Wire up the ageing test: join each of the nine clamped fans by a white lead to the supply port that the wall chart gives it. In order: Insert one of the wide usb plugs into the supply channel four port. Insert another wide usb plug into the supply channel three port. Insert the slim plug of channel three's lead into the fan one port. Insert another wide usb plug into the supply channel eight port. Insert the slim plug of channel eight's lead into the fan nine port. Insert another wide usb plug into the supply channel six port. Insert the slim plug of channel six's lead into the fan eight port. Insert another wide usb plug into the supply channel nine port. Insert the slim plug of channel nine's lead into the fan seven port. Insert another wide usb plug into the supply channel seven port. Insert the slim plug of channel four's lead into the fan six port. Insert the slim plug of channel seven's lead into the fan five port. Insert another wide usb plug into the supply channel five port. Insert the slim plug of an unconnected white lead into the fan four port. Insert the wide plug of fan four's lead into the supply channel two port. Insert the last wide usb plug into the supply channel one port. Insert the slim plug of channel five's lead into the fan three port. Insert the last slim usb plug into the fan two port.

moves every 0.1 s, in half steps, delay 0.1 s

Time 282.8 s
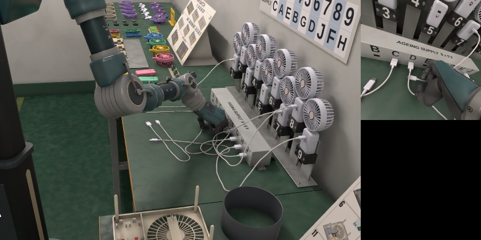C530 R534668523504597524599499487006t518532606i518562607m507543574r490540566l479539559e466599444

R496504502
R498504506t500498501i500499500
R497504510t500502499i500497499m500500499r500500499l500500499
R497504514t501506497i501494497m500500497r500500497l501500497
R497504514t501508497i501493497
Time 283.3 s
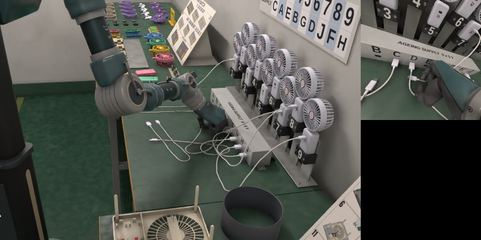C530 R534668524504597524599499487005t517533605i518560607m507543573r490540566l478539559e466599445

Rt501505499i501496499m500500497r500500497l501501497
R500502504t501501501i500500501m500500497r500500497
Rm500500497r500500497l500500498
Rt500499502m500500497r500500497l500501498
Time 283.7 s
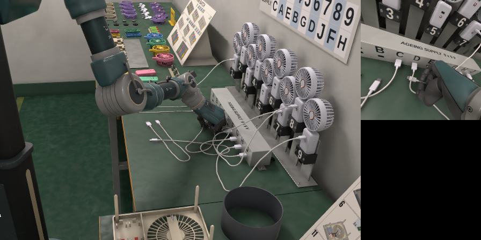C530 R534668525504597524599499487000t517537604i519556605m507543569r490540562l479540555e466599447

Ri499501502m500501498r500501498
R498504500m500501500r500502500l500500501
Rm500500502r500501501
Rm500500503r500500502l500499502
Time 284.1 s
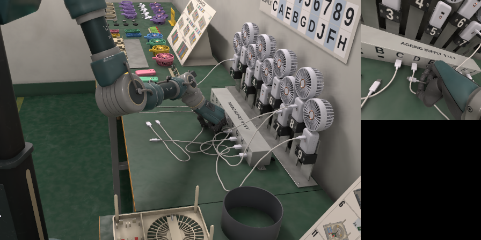C530 R534668525504597524599499487000t517537605i519556606m507544567r490541560l478540554e466599447

R498504498m500500503r500500502l501500502
R497502492r500500502l501500502
R497502486m499500502r500500502
R498502482t500499501l500500501e505494484
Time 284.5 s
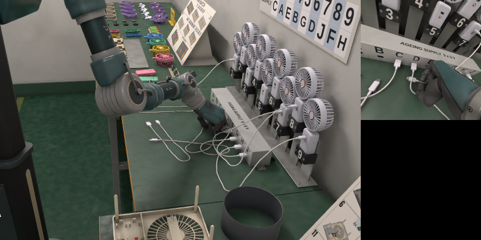C530 R534668525504597524599499487000t518537605i519556607m507544570r490541563l479540557e466599446

R497502484
R499502488500502500500t499496502i499505501m500500502r500499501l500500501
R499502494500504500500t500492502i499509501r500500502l500500502
R500502498498506500500t499491501i499510500m500500502
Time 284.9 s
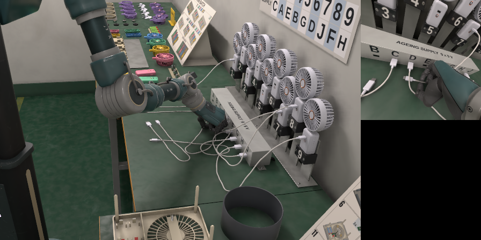C530 R534668522504597524599499486001t518536606i518559607m506544572r490540564l479540558e467599444

Rt499491501i499508500r500500502
R498502500500502500500t499492501m500500501l500499501
R500502498t499493502i499505501
hold
